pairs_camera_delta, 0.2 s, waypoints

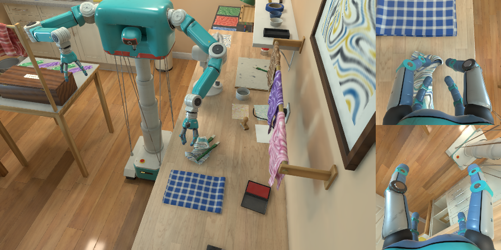R -632 -291 1483, 1 73 68, 98 14 -16, 126, tips 0 -73 123, 72 0 123, 0 72 123, -72 0 123. L 3 88 1370, -11 98 18, -82 2 -58, 41, tips 0 27 123, 27 0 123, 0 -27 123, -27 0 123. Base. Camera 2011, -1 -73 -69

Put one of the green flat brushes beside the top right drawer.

R: position x=+0 y=+0 z=+0 rotation rx=+0.1 ry=-0.2 rz=-0.1 index index_x=+0 index_y=+0 index_z=+0 middle middle_x=+0 middle_y=+0 middle_z=+0 ring ring_x=+0 ring_y=+0 ring_z=+0 | L: position x=+2 y=-6 z=-3 grip=+1 thumb thumb_x=+0 thumb_y=+0 thumb_z=+0 index index_x=+0 index_y=+0 index_z=+0 middle middle_x=+0 middle_y=-1 middle_z=+0 ring ring_x=-1 ring_y=+0 ring_z=+0
